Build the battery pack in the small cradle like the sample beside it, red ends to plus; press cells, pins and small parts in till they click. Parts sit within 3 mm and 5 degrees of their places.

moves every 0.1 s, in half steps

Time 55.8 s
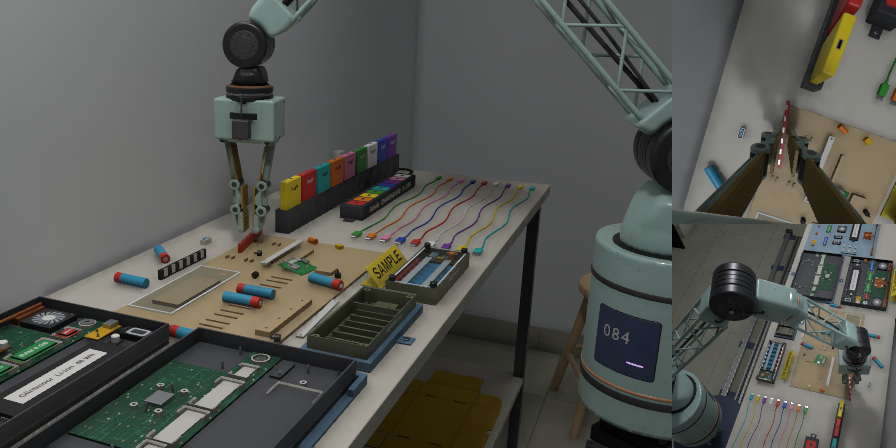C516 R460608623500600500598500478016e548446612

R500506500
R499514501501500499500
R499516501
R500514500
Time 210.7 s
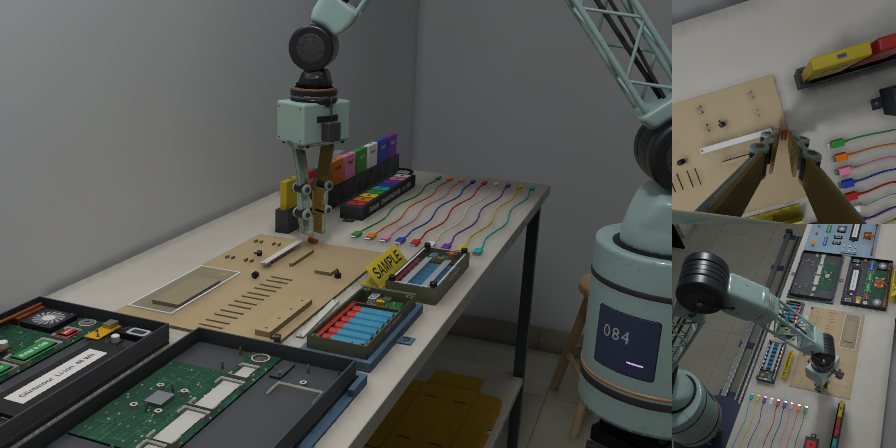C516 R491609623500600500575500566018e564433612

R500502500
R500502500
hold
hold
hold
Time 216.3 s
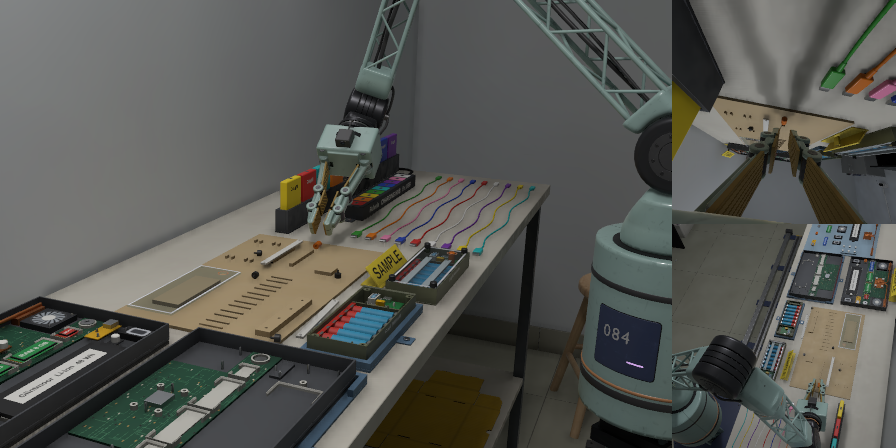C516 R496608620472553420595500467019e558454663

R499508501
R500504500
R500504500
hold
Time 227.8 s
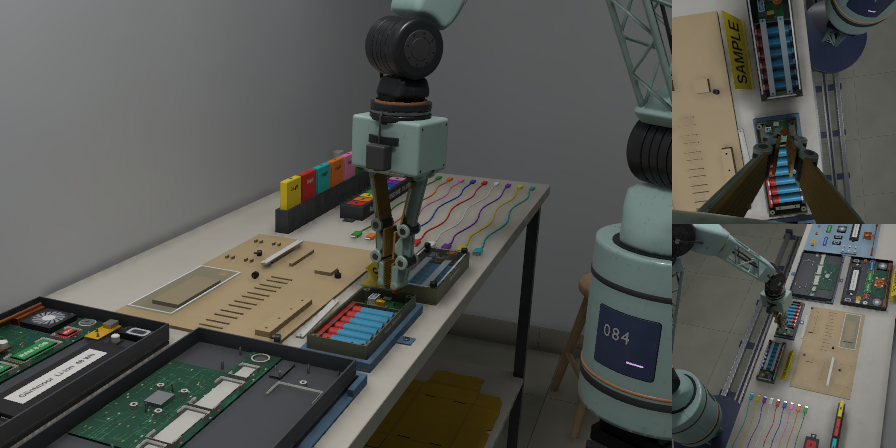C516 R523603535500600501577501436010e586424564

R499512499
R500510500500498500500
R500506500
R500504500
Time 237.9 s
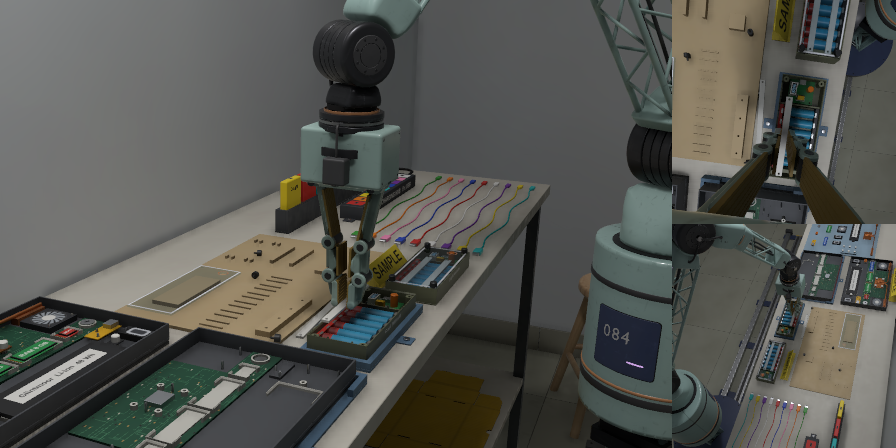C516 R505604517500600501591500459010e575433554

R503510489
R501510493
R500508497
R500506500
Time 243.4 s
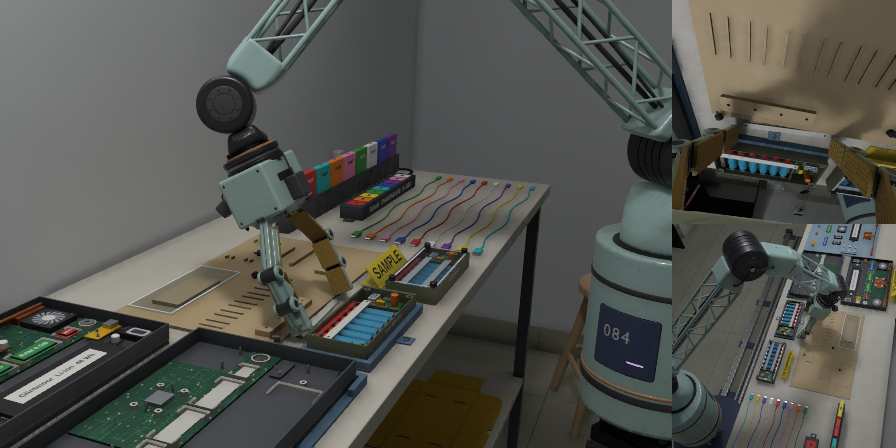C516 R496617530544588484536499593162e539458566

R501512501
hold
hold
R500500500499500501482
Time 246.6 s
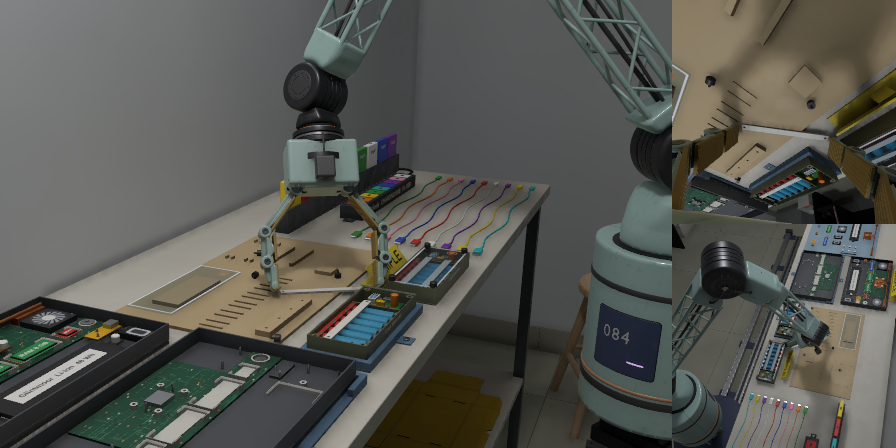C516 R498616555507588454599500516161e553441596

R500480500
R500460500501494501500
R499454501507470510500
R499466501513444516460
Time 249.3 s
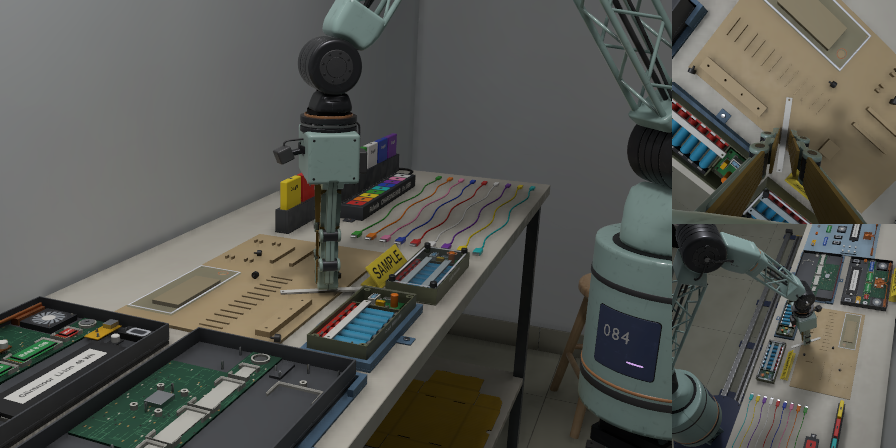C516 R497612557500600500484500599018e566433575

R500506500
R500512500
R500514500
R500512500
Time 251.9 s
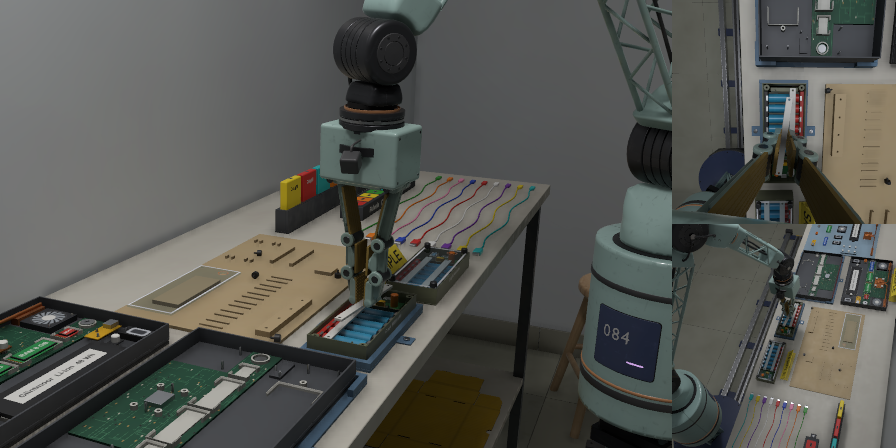C516 R512603517500600502414499551010e579430554

R511502469496480499500
R506506477497486500500
R503510486499492499500
R501512493499496499500
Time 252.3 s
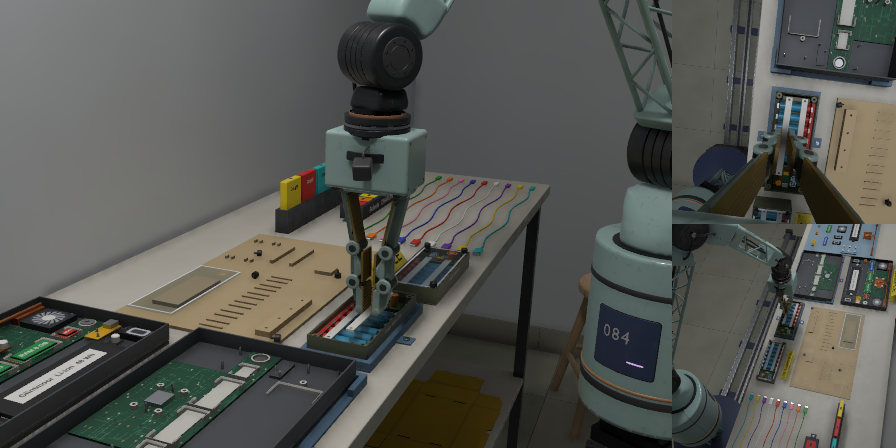C516 R513605512500600501409500542010e579431552

R500510497
R501508499
R500504500500498500500
R500504500
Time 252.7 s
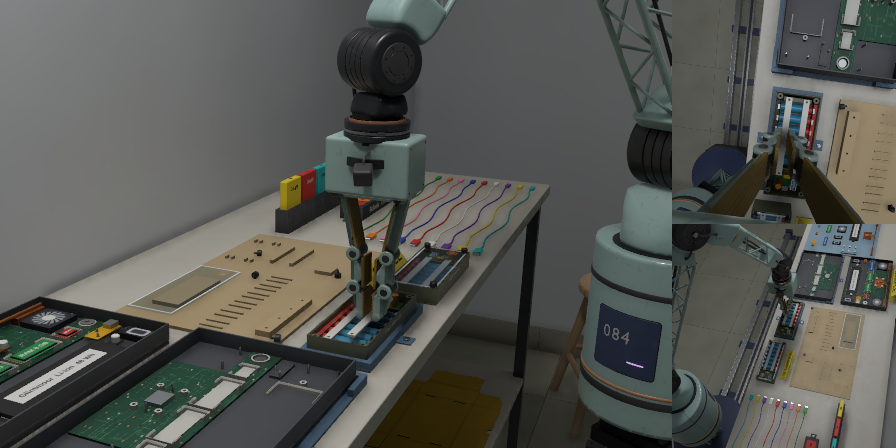C516 R513606512501600500409500541010e578432551

R500504500
hold
hold
R500500500
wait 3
R500504500
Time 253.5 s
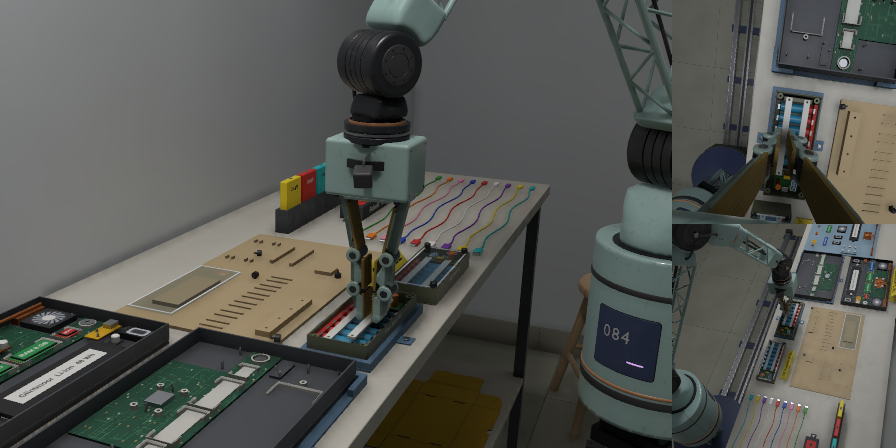C516 R513607512501600500409500541010e578432551

R500510500
R500514500
R500512500500500500510
R500506500500500500506
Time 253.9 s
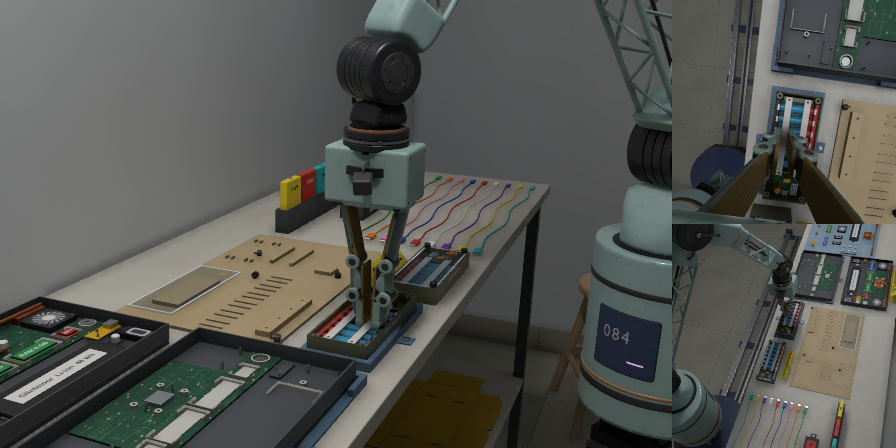C516 R513609512501600500409500541010e577433550

hold
hold
hold
hold
hold
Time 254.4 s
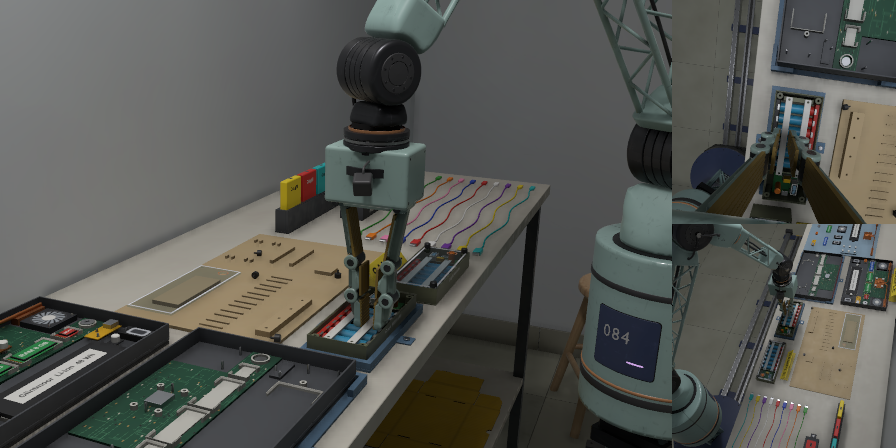C516 R513610512501600500409500541016e577433550

R496482501
R486466508500500500540
R456472527500500500540
R422490543500500500540
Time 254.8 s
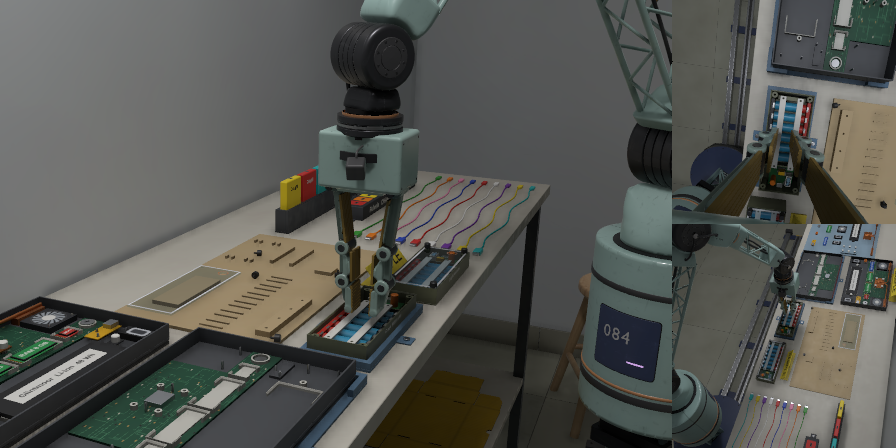C516 R509604514500600500409500541031e577432553

R404502553500500500540
R404504556500500500540
R404506556501500501533
R404506556
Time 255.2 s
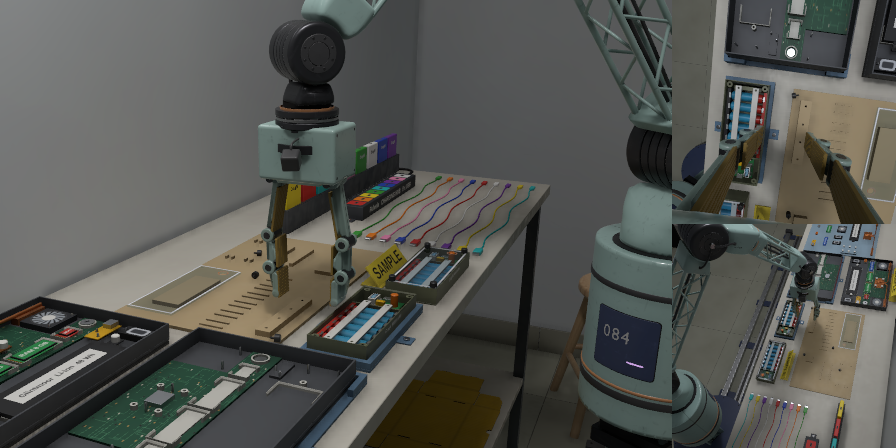C516 R488605526502600500409502541088e564438559

R402504555
R401506556
R401506556
R404506556
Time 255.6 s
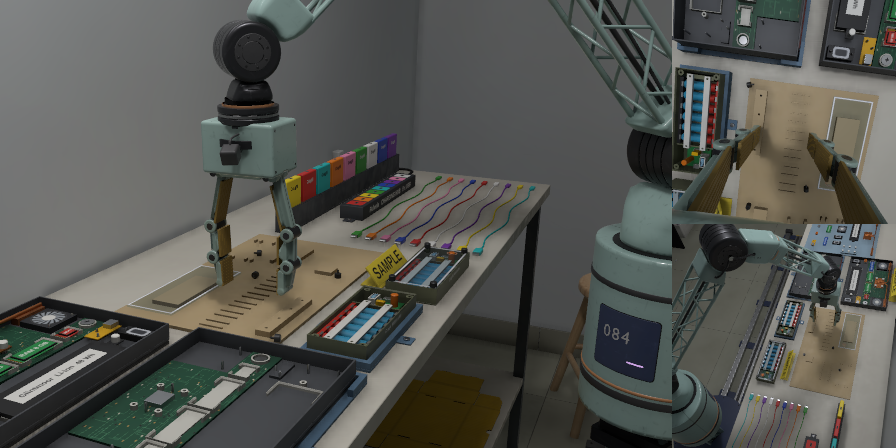C516 R466606538502600500409502541092e552446566

R406504553500500506500
R412504550
R429504542
R445504529
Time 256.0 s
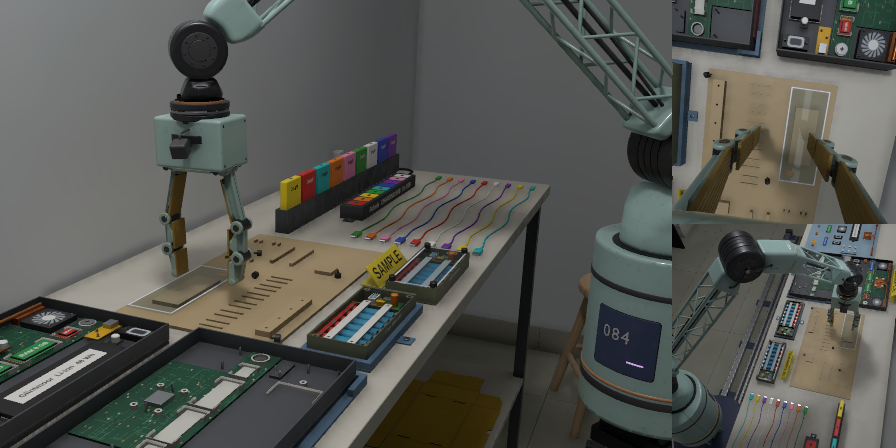C516 R448606549502600499409502541092e541455572

R459504521
R470508515
R483510511
R490512507
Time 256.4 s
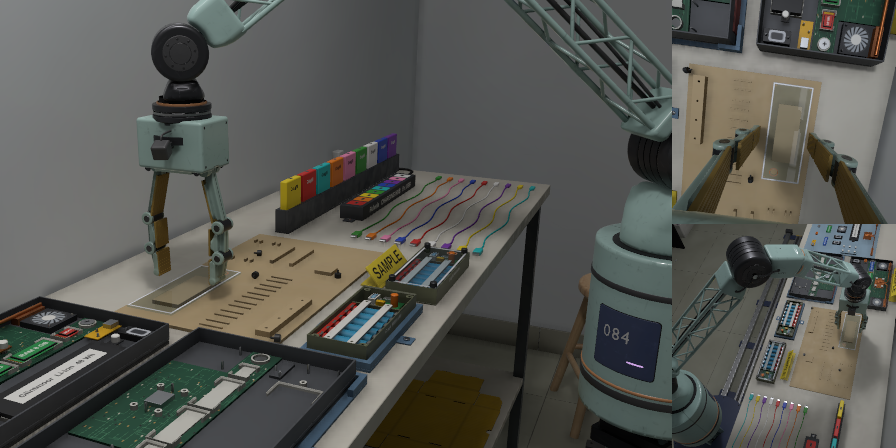C516 R441608553501600500409501541092e537459573

R494510503
R497510500
R499506501
R500504500
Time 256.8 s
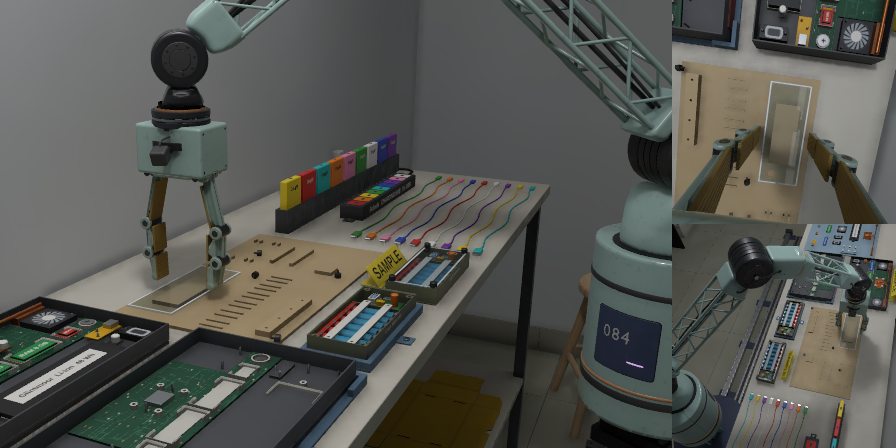C516 R440610553500600500409500541092e536460573

R500504500
R500504500
hold
hold
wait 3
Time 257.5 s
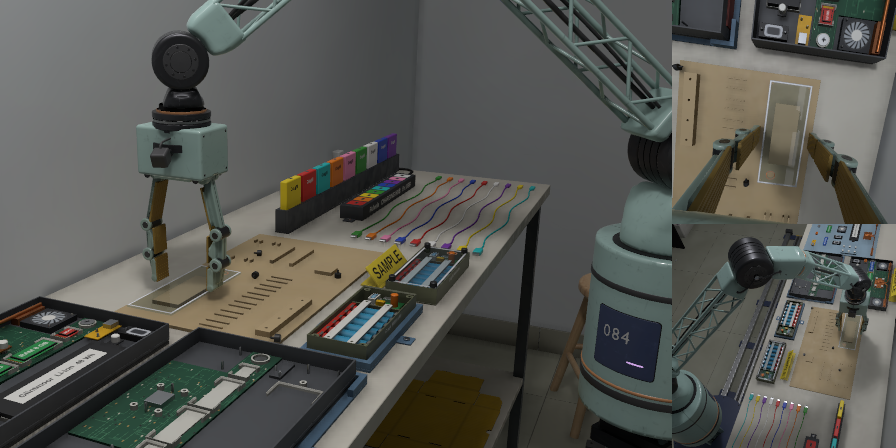C516 R440611553500600500409500541092e536460573

R500510500
R500518500
R501516499
hold
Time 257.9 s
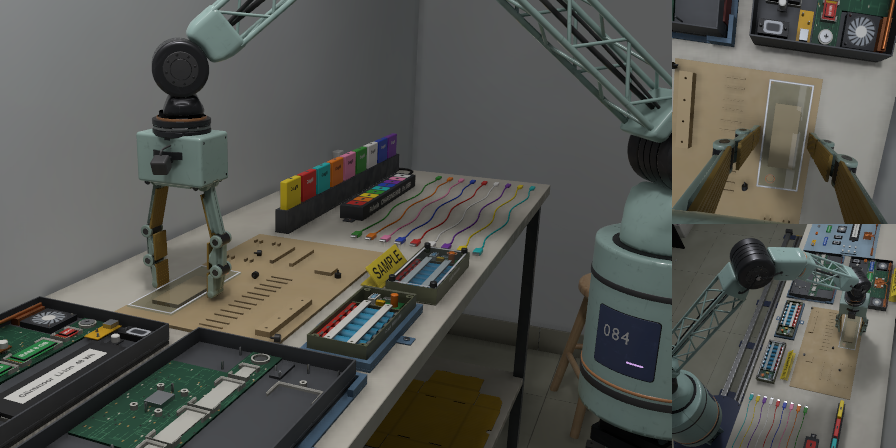C516 R441613553500600500409500541092e535461573

R500500500
hold
R500500500500500500480
hold
hold
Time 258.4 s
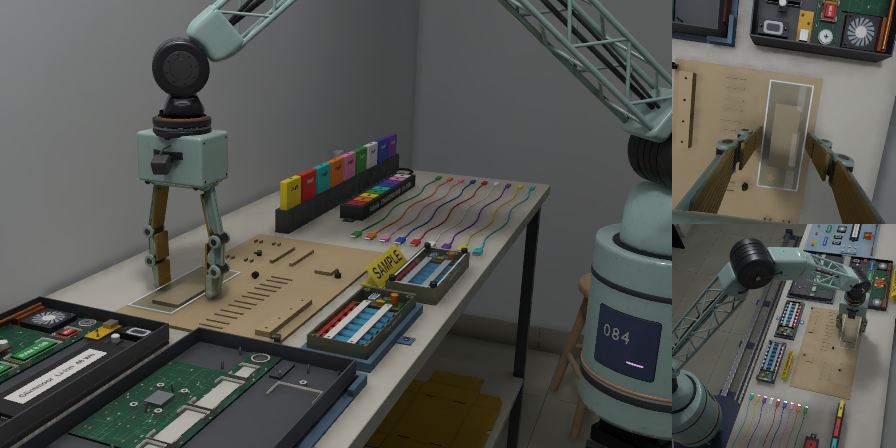C516 R441613553500600500409500541081e535461573

hold
hold
hold
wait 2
R507486496
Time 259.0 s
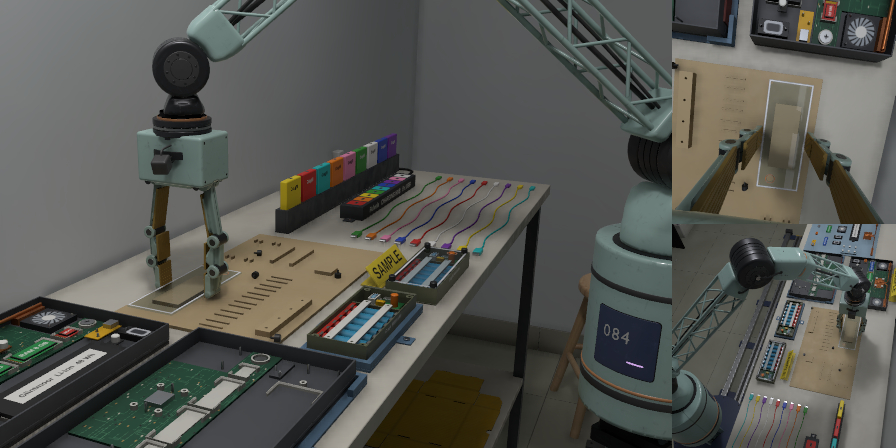C516 R441613553500600500409500541080e535461573

R520472489
R550472476
R577484464
R594490455
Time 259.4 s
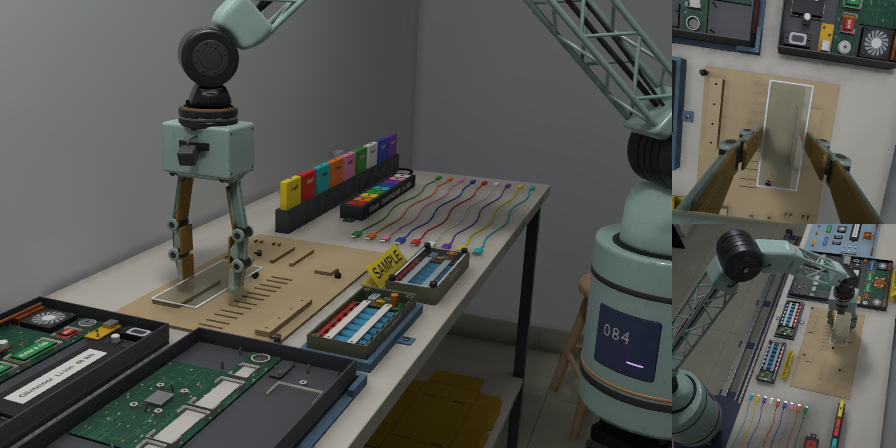C516 R453608547498600500409498541080e543453571

R595490454
R595490454500500494500
R595490454
R596492452
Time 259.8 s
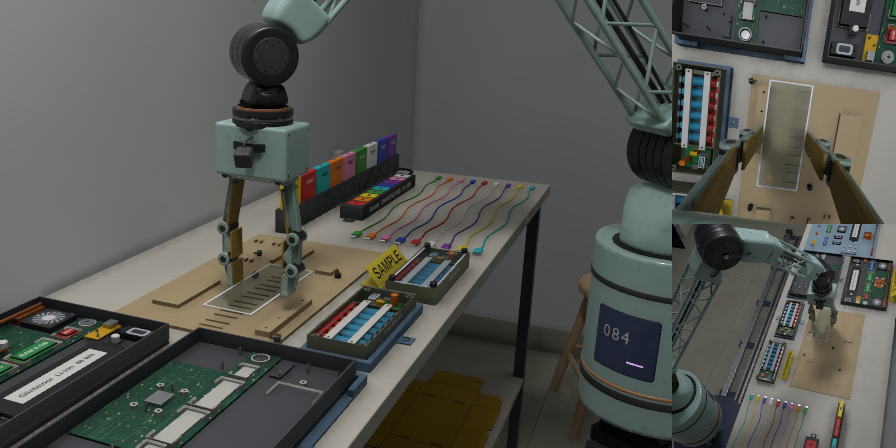C516 R475606537498600500409498541080e556443565

R595490454
R595490454
R595490454
R587492457
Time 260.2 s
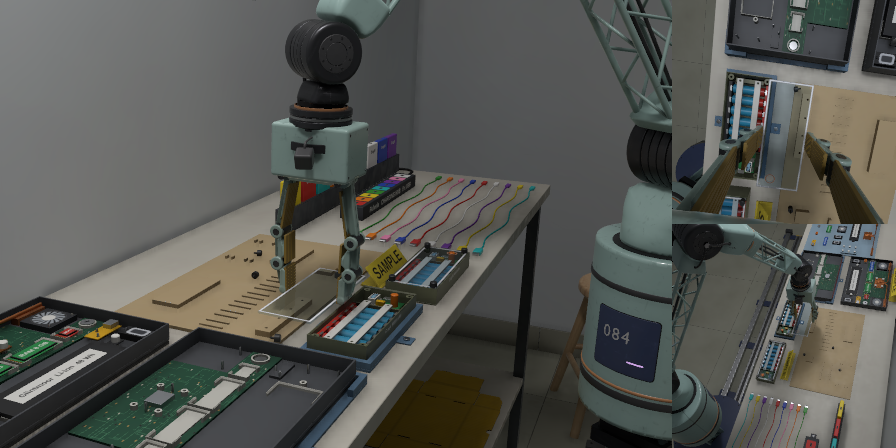C516 R496605526498600501409498541080e569435560

R575492462
R560494472
R545496478
R533498485
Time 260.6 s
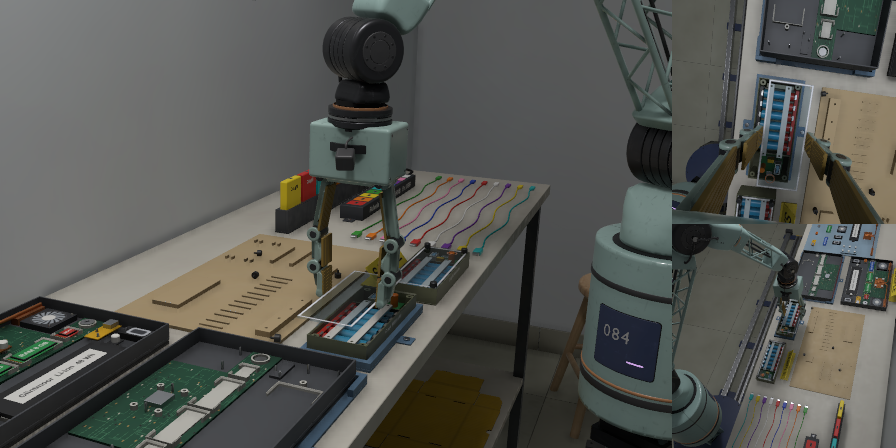C516 R508603521499600500409499541080e577430557

R524500487
R516504490
R511506494
R506508497
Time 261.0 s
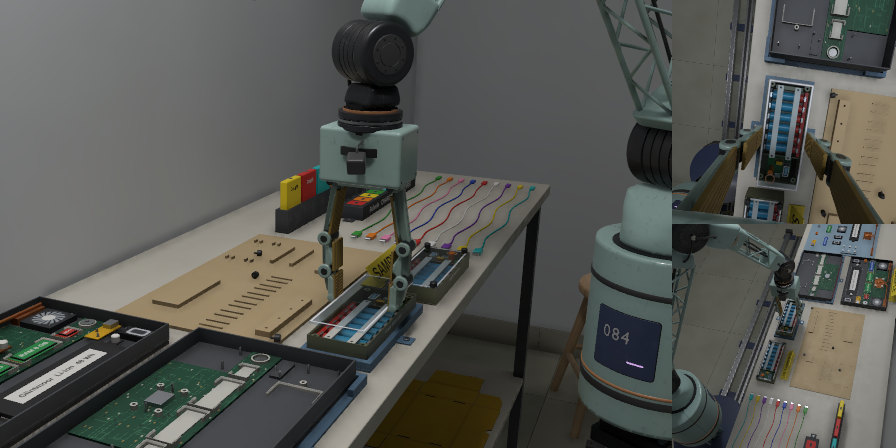C516 R511604519500600500409500541080e579430556

R503508497
R501508499
hold
R500502500
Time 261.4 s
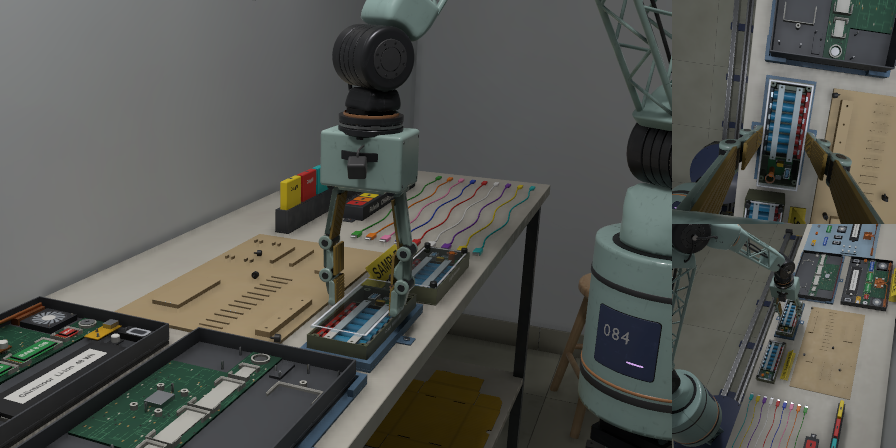C516 R512606519500600500409500541080e578431555

R500502500
hold
R500500500
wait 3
R500504500
R500508500
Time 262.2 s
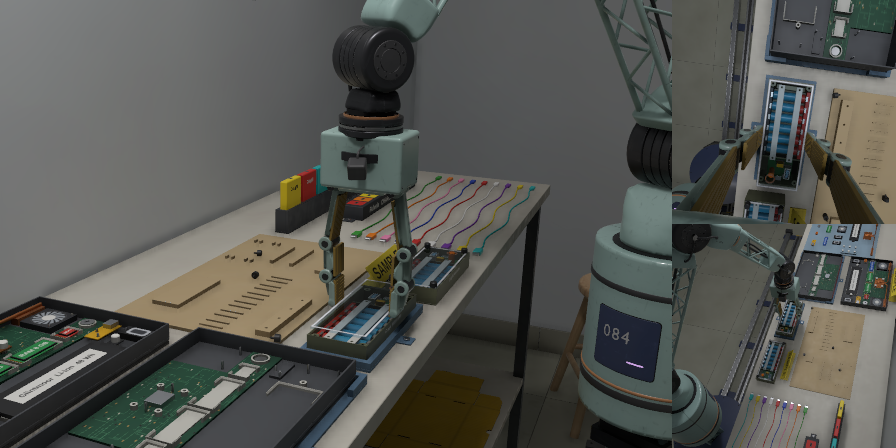C516 R512606519500600500409500541080e577431555

R499508499499500501500
R500506500499500501510
R500504500500500500508
hold
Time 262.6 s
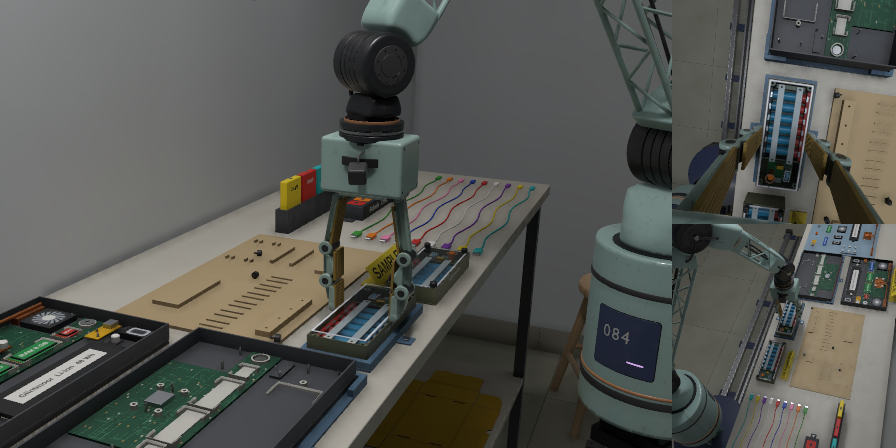C516 R512608519500600500409500541084e577432554

hold
hold
hold
R499484507504500499500
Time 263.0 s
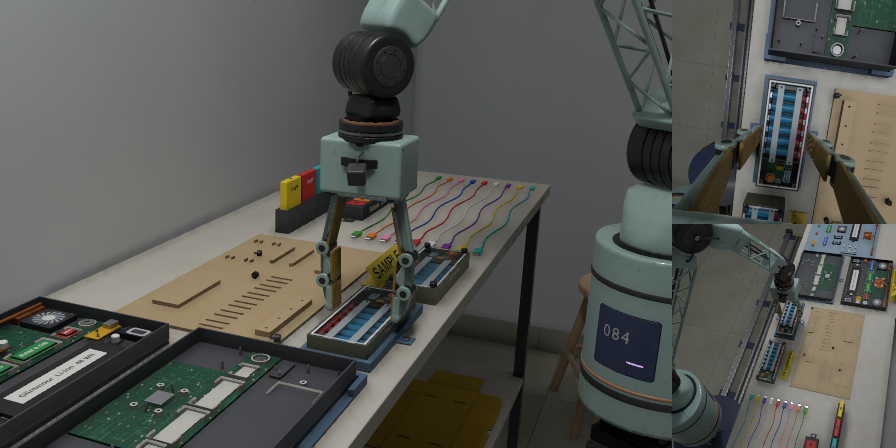C516 R512608519500600500409500541089e577432554

R496470521510498496460
R490476552524492487460
R483494582540490478460
R477502599550488473460
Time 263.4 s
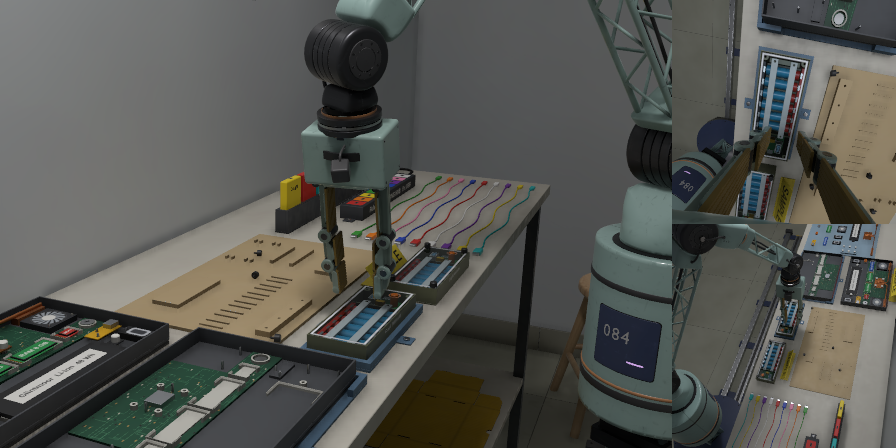C516 R509603532511597520407503536044e573434554

R477500607557488475467
R480502607561488479500
R481502606562490483500
R482502596561490488500
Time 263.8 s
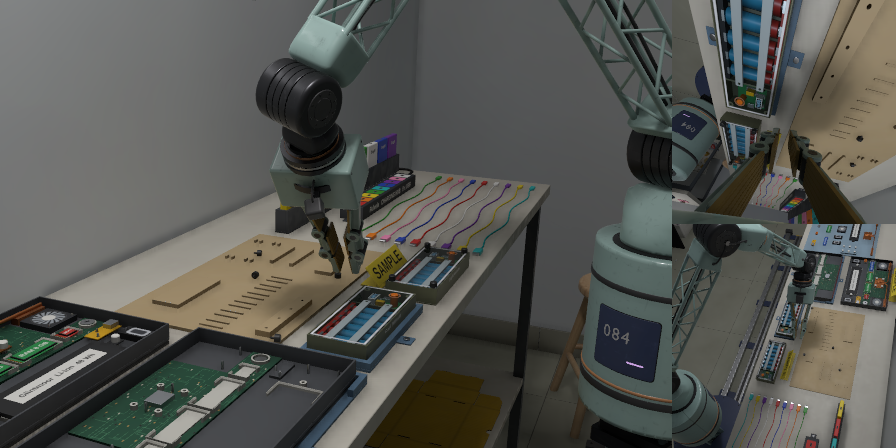C516 R505603555522579557405504531019e558448546

R484502583555490490500
R488502565545490495500
R491504551535492496500
R494508534525494497500
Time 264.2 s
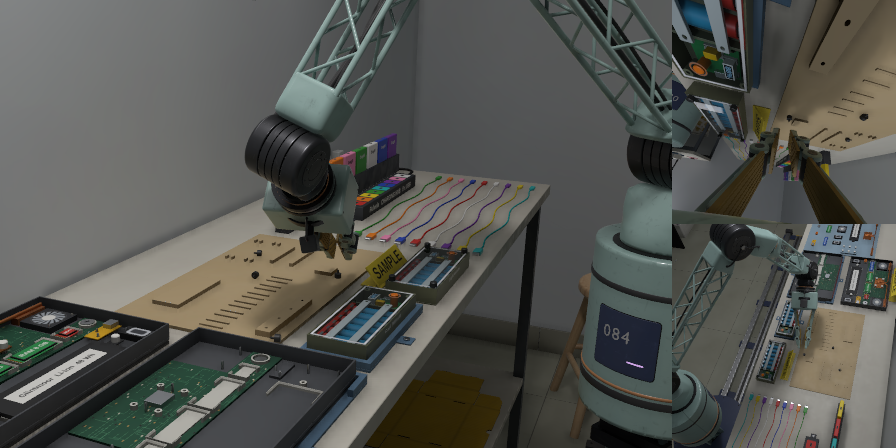C516 R502604568522559577404501527019e549460539

R496512524520496497500
R500514514
R499514507506498500500
R500510503503498500500
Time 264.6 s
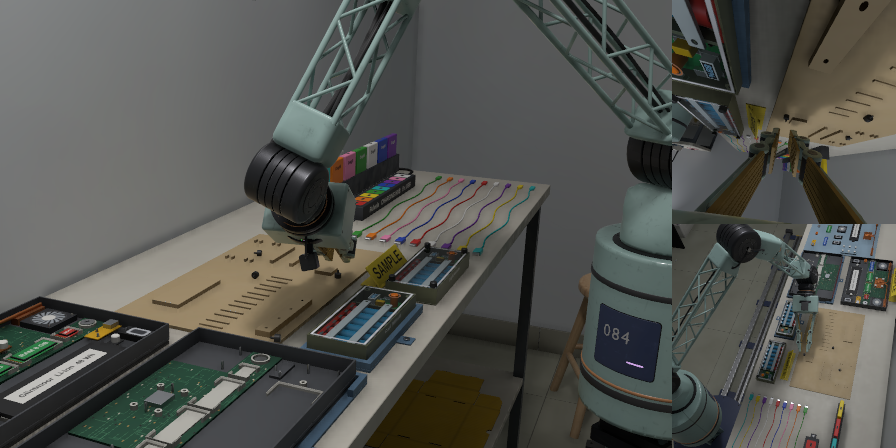C516 R502607571522553582403500525019e545466536

R500510500
R500506500
R500504500
R500504500
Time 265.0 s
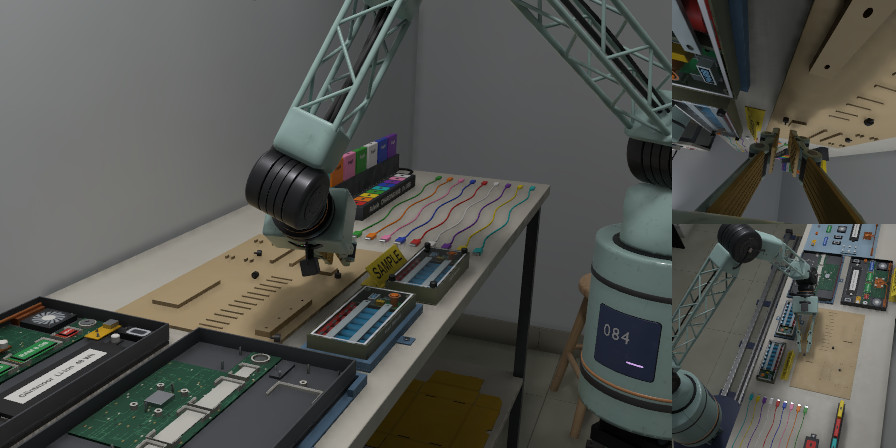C516 R502608571521553582403500525019e544467535

hold
hold
hold
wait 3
R500512503
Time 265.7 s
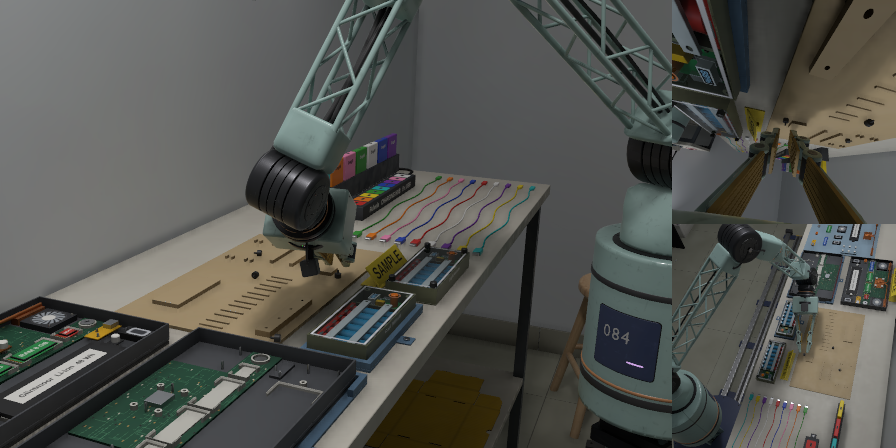C516 R502608571521553582403500525019e544467535

R501524504
R500528503
R500522500
R500512500
